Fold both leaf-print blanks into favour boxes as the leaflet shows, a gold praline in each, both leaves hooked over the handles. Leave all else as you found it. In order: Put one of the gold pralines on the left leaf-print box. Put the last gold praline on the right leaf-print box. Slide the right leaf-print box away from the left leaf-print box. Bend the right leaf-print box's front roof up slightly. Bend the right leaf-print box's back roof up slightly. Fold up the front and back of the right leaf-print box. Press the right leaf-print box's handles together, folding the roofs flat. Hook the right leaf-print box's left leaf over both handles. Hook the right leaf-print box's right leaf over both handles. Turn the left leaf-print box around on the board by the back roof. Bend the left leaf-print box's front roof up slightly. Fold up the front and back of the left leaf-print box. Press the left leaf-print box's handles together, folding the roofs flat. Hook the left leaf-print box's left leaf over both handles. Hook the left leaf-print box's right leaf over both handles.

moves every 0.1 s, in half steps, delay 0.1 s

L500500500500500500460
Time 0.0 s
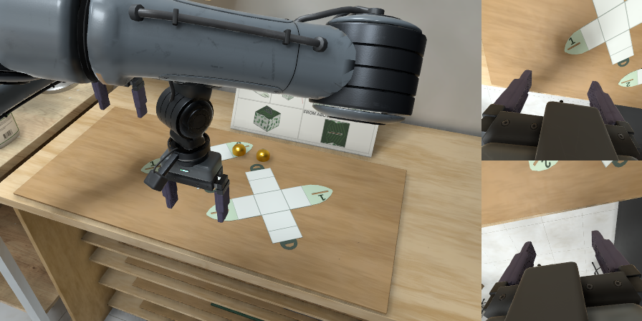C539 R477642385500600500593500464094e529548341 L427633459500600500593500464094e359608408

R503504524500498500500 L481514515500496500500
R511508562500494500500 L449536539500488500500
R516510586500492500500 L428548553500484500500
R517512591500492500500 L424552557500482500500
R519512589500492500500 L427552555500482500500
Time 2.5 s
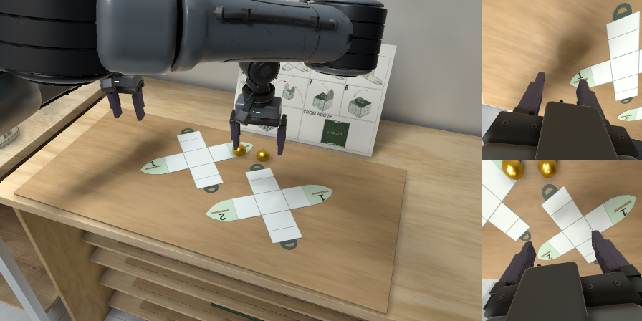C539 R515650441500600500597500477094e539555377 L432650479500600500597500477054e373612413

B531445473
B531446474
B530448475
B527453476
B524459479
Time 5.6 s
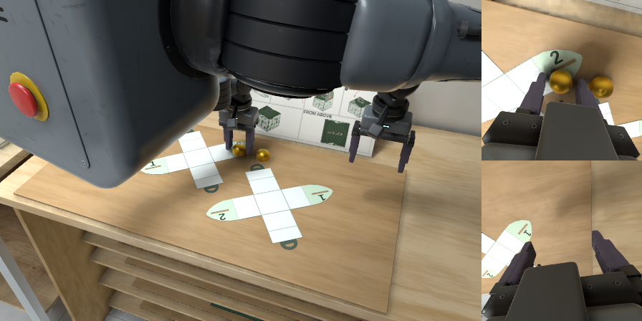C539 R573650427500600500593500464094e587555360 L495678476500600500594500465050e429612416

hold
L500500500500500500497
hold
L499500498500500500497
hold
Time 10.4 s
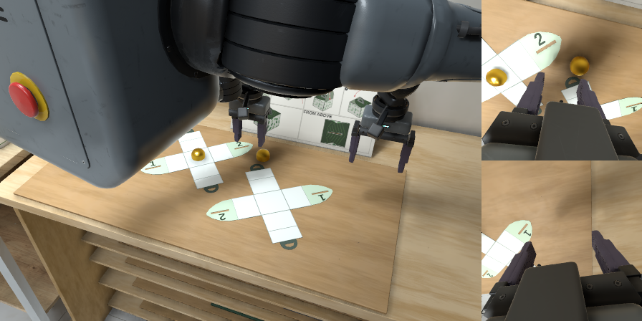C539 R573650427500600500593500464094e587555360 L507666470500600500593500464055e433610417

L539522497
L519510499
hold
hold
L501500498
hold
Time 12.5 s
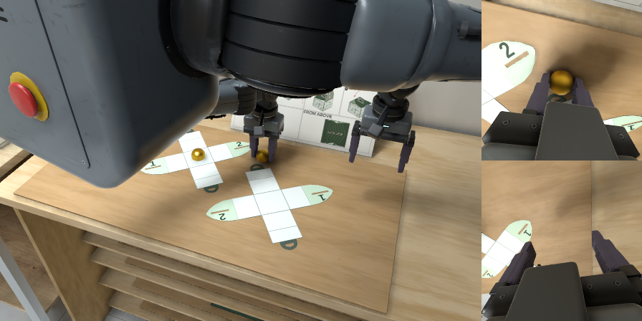C539 R573650427500600500593500464094e587555360 L512678470500600500593500464037e439608418

hold
L500500500500500500497
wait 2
L501460490
L501424475
L505440443
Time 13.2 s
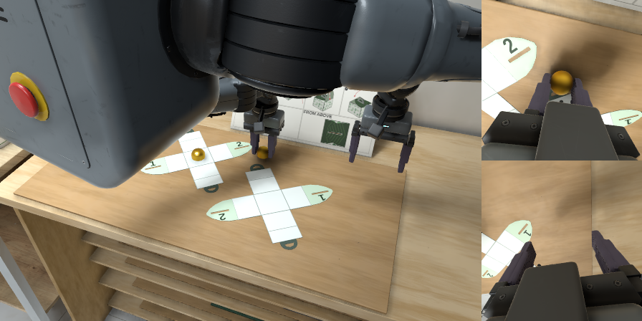C539 R573650427500600500593500464094e587555360 L512670468500600500593500464036e437609417

L508476411
L509496394
L509500394
L508500398
L507504400
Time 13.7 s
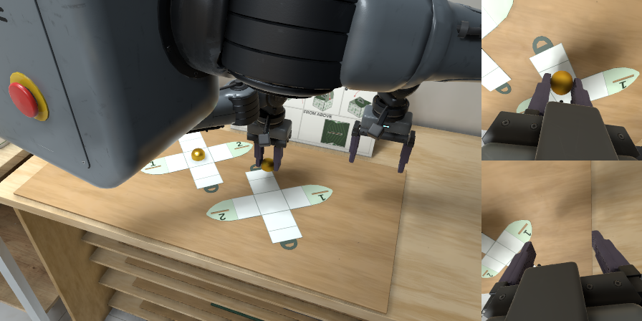C539 R573650427500600500593500464094e587555360 L514667441500600500593500464036e430613408

L505524420
L506542445
L503536470
L502516488
hold
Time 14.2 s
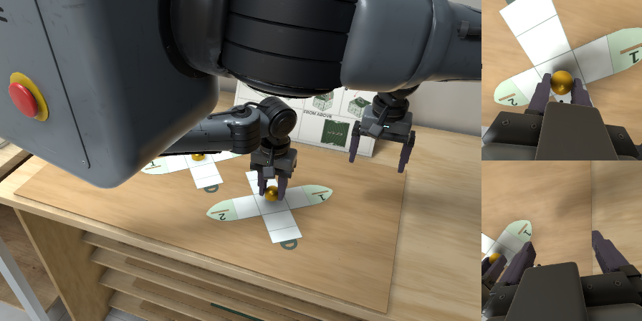C539 R573650427500600500593500464094e587555360 L515674427500600500593500464036e429614403

hold
hold
L500508500
L500516500
L498518499
L498516501500500500516
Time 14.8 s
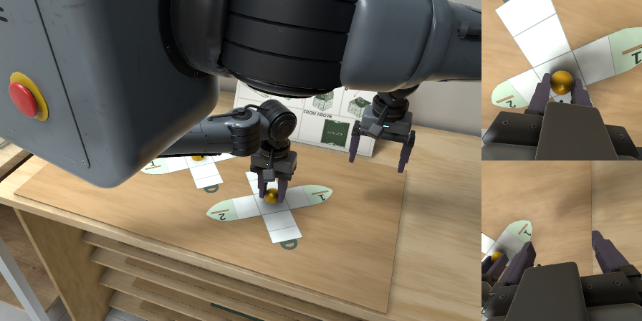C539 R573650427500600500593500464094e587555360 L515676427500600500593500464036e429614403

L498510501
hold
hold
hold
hold
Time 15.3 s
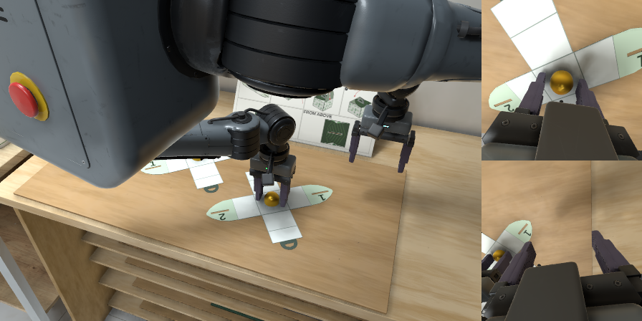C539 R573650427500600500593500464094e587555360 L515678428500600500593500464052e429614402

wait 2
R470508468500496500486 L500472500
R442514437500492500500 L495446496500500500540
R431518423500490500500 L468460474499512498540
R431518425500490500500 L438488448497524497540
R429518424499490502500e505510464 L423500437497528497540
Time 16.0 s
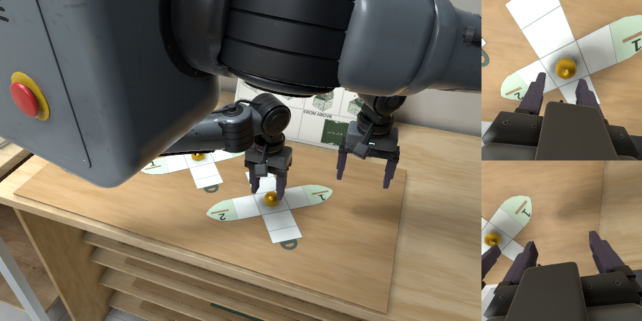C539 R561653414501600501595500470080e589557353 L511670424501600499591498458058e425615403

R431518425499490502500e503508470 L423500437497528497529
R435516426500490500500 L429498439495528496500
R433518425498490499500 L427498438494528498500
R433518425498490501500 L425500438496528499500
R433516425499490502500 L424500440497528497500
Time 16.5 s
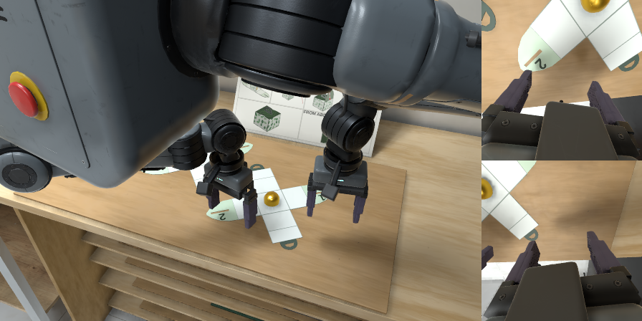C539 R542658393500600500598500479080e589561344 L490670406503600495576494436094e401617394

R433516425500490500500 L426500440495528496500
R431518425500490500500e490526491 L427500438495528496500
R432518427500490500500e489528495 L425498438497528497500
R434516428500490500500e485534495 L424498440497528497500
R432516427499490502500e481536494 L424498440496528499500
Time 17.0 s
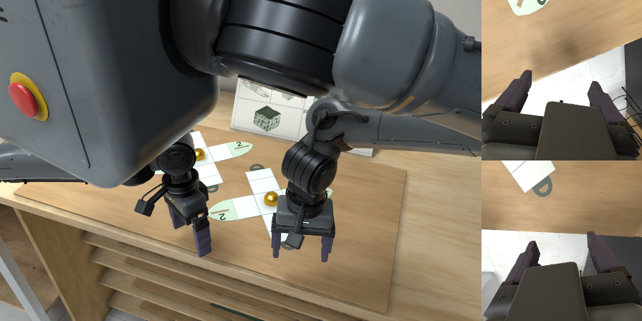C539 R522663371500600500599500490080e586570340 L467669388505599490554489416094e374610388

R433516425499490502500 L427500438494528498500
R433518425500490500500 L427500438495528496500
R431518425500490500500 L425498438497528497500
R430516427500490500500e465550498 L424498441497528497500
R439514433500492500500e466544500 L433498446495526496500
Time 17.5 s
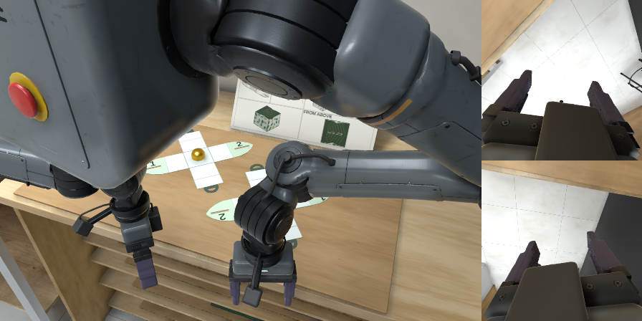C539 R504667352500600500600500498080e580580337 L448669372504599485531485406094e359603394

R463510457e478524497 L457498464496516499500
hold
hold
hold
R498500499 L499500498500500500500
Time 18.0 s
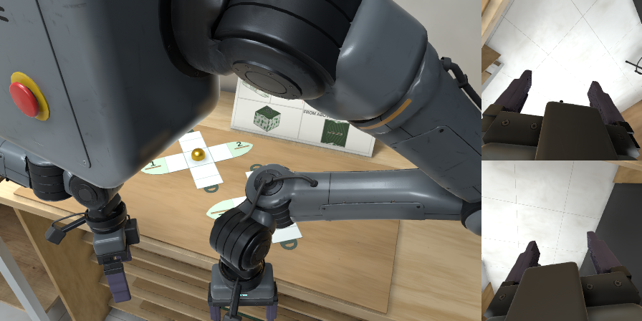C539 R498669344500600500600500501080e576586337 L441669366504598483522483404094e353598401

hold
R502496501 L501498502
R500486500e498492501 L500488500e499486498
R498474499e498476501 L498474499e499472498
R500464500e498466501 L500464500e500462500
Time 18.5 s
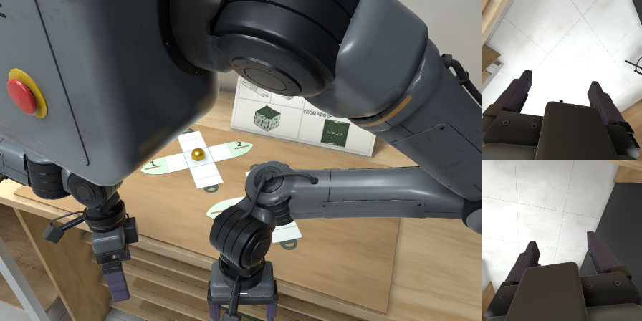C539 R498666344500600500600500501080e576585337 L441666366504598483522483404094e353598402

R500454500e494468498 L500454500e501460504
R500450500e492470498 L500450500e500460506
R499460502e496466499 L500458500e500462500
R500464500e498464499 L502464501e501462498
R501462498e498462499 L500462500e501460498
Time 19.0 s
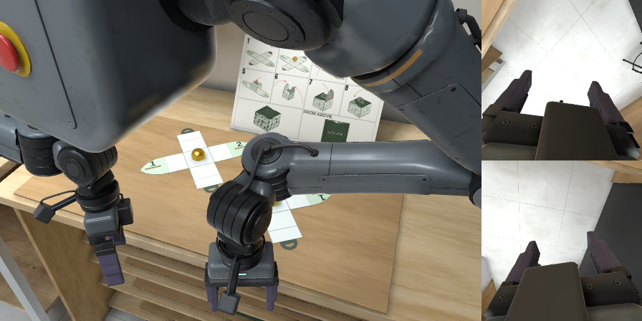C539 R498654345500600500600500501080e575576337 L441654366504599483522483404094e353587403

R500460500e498462499 L498462499e500460500
R500464500e500460500 L500464500e501460498
R500464500e499460502 L500464500e501460498
R500460500e498462501 L501460498e500460500
R500460500500498500500e500460500 L500462500e500460500
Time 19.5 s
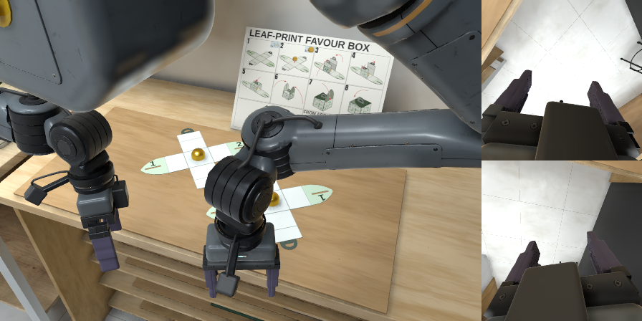C539 R498642344500600500600500501080e575563337 L441643366504598483522483404094e353574403

R500462500e500460500 L500462500e500460500
R500460500e500460500 L500460500e500460500
R500462500e502458501 L500462500e500460500
R500472500e505454504 L500472500e500460494
R500486500e505468504 L500484500e500474494
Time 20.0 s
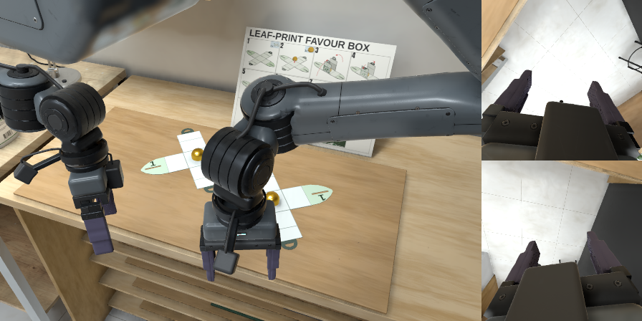C539 R498633344500600500600500502080e575551337 L441633366504598483522483404094e353563402

hold
hold
hold
hold
L500500500
B503500502
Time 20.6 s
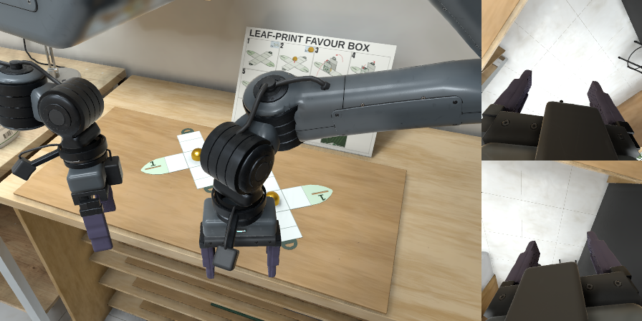C539 R498632344500600500600500502080e575550337 L441632366504598483522483404094e353562402

B513501508
B527501517
B540502525
B551502531
B557503535
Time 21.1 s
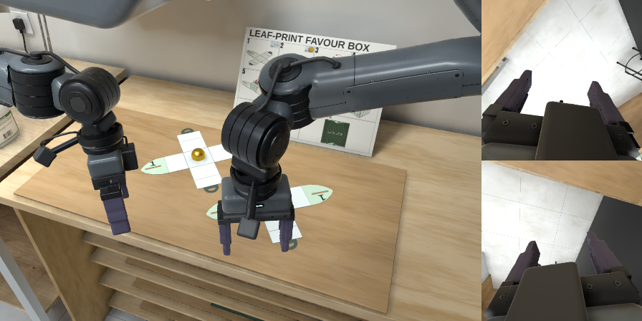C539 R506632362500600500600500509080e585550361 L448632379505598483529483406094e358562409

B559503536
B558503535
B553503533
B545502528
B533501521
